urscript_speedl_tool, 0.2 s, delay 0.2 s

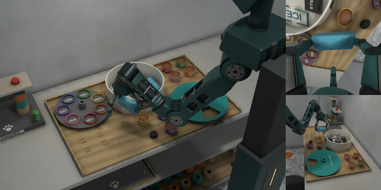R -82 1197 1262, -5 100 -4, 23 -3 -97, 118, tips 0 -64 153, 56 32 154, -63 36 152. Base. Camera 1333, 0 67 74, 100 0 0

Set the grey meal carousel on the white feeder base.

speedl(in_tool([-0.032, -0.253, -0.017, 0.04, 0.16, 0.67]), a=5)
rq_move(78)
set_thumb([0.000, 0.000, 0.000])
set_index([0.000, 0.000, 0.000])
set_middle([0.000, 0.000, 0.000])
set_base([0.000, 0.000, 0.00])
